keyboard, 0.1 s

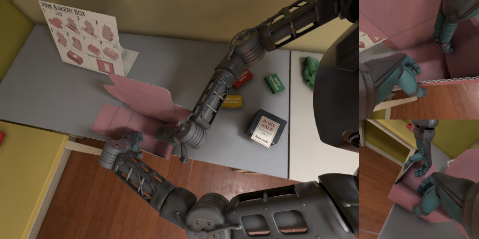R -111 710 140, -2 100 0, -94 -2 33, 47, tips 15 17 124, 21 80 125, 4 78 125, -13 77 122. L -251 742 125, 4 98 -21, 6 -21 -98, 49, tips 15 -14 124, 21 -76 125, 4 -79 124, -12 -74 122. Base. Camera 1545, -8 95 31, 100 9 0

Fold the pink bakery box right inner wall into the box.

R> d2 f2 s1 x8
